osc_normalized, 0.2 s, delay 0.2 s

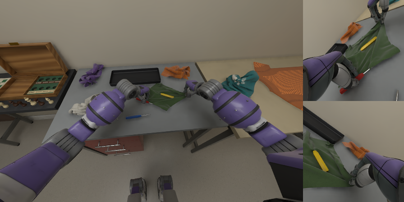R 533 -262 842, 14 0 -99, 99 0 14, 0, tips 14 40 125, 22 50 125, 4 50 125, -13 47 122. L 518 4 822, 0 -1 -100, -84 54 0, 6, tips 16 -36 125, 24 -58 126, 6 -57 125, -10 -40 66. Base. Head -5 55. Camera 142 -6 1342, 57 -5 -82, -9 -100 0

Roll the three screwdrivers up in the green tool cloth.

[-0.067, -0.076, 0.002, 0.000, 0.000, 0.000, 1.00, 0.000, 0.000, 0.000, 0.000, 0.000, 0.000, 0.000, 0.000, 0.000, 0.000, 0.000, 0.000, 0.000, 0.000, 0.000, 0.000, 0.000, 0.000, 0.94, 0.000, 0.000, 0.000, 0.000, 0.000, 0.000, 0.000, 0.000, 0.000, 0.000, 0.000, 0.000, 0.000, 0.000, 0.000, 0.000, 0.000]
